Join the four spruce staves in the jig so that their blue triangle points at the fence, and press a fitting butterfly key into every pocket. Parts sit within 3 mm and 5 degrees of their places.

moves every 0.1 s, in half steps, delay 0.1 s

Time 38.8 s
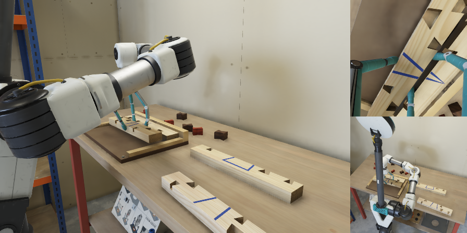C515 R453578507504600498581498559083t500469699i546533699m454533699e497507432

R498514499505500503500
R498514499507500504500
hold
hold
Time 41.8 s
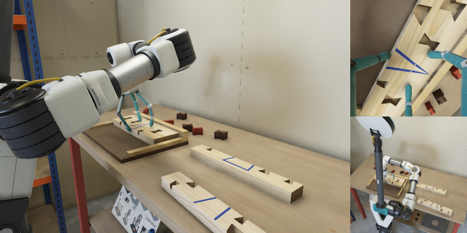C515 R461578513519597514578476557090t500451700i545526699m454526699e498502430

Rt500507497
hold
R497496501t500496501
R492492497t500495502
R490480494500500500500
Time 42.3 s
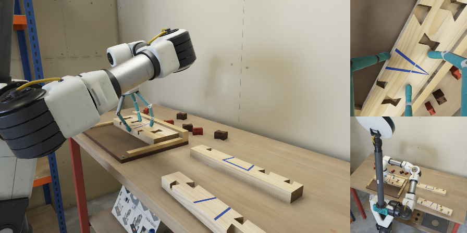C515 R461577513520597515578475557092t500448699i545526699m454526699e498502429

R488464493498500503500
R499450478493500507500t500501500
R516446451489502514500
R537456413488502516500
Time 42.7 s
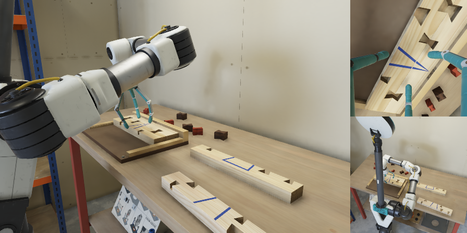C515 R460571509517598512579480558093t500447700i545526699m454526699e499500427

R554472378492502514500e578496393
R564486354495502509500
R566492343494502506500
R567496339495502504500
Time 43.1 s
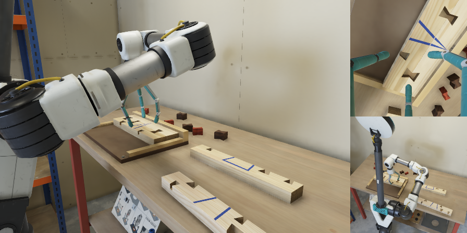C515 R470568488511599509581486557093t500447700i545526699m454526699e512499408

R568498340495502504500
R568500340495502504500
R567498339494504506500e544524330
R565500341e530524326
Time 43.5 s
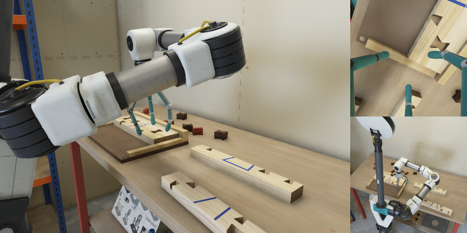C515 R482568463508599507582489557093t500447700i545526699m454526699e522503382

R567498339495504504500
R565498341493502503500
R567498339493502503500
R567498342495502504500e475546315
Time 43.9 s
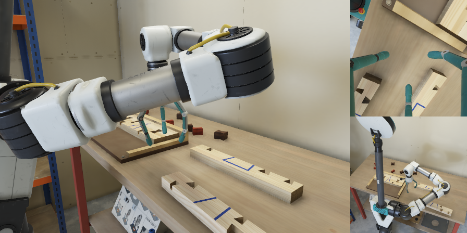C515 R493568437506600505583492556093t500447700i545526699m454526699e524508353

R568498340495502504500e460548318
R568498340495502504500e444548320
R565498341495502504500
R565498341495504504500
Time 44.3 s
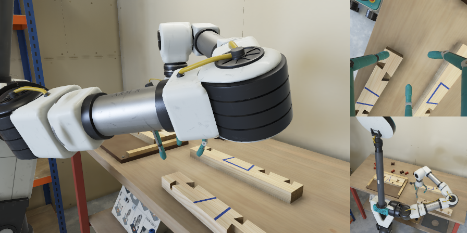C515 R505568411503600504584495555093t500447700i545526699m454526699e517515324

R565498341493504503500
R564502347493504503500
R558506360
R548518384496502502500
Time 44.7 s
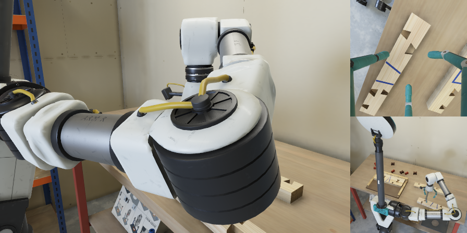C515 R516569386501600501585498553093t500447700i545526699m454526699e504524302

R534530415
R522540445
R510540473
R502530489
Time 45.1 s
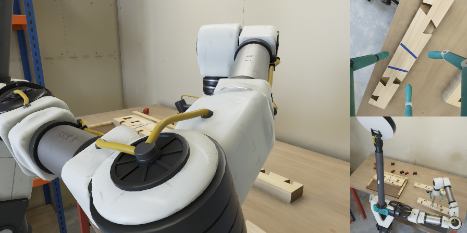C515 R521574374500600501585499553093t500447700i545526699m454526699e496529293

R498516499498500499500
R497506501
hold
hold
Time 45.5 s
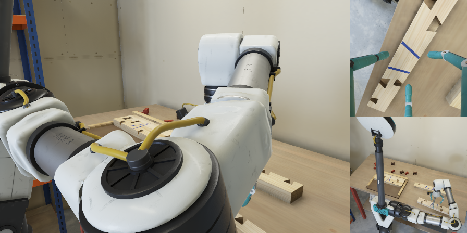C515 R521577374501600500585500553093t500447700i545526699m454526699e495529293

hold
R497510501
R497522501499500502500
R497532501
R497536501
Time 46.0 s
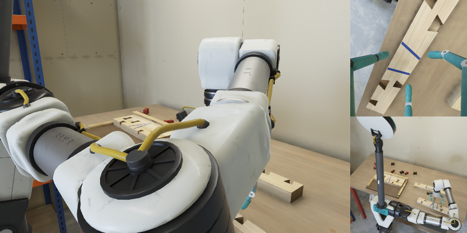C515 R521580374500600499585500553093t500447700i545526699m454526699e495530293

R497530501
R497524501
hold
hold
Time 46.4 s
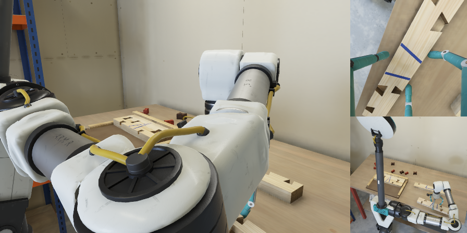C515 R521584374500600499585501553093t500447700i545526699m454526699e494530292

R497500501
hold
hold
Rt500518499
hold
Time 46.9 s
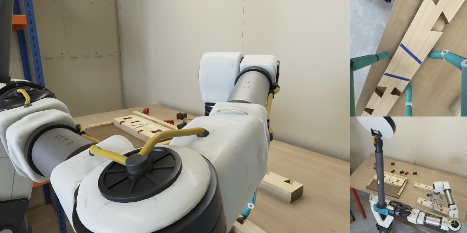C515 R521585374500600499585500553090t500451700i545526699m454526699e494530292

Rt500516499
Rt500512500
Rt500515499
Rt500515499
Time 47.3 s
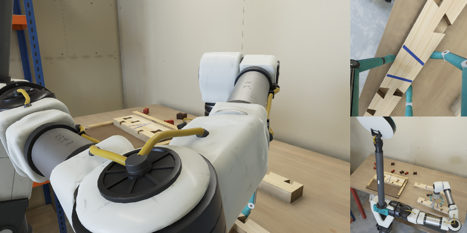C515 R521585374500600499585501553083t500464700i545529699m454529699e494530292

Rt500517498
Rt500516497
Rt500516496
Rt500514495
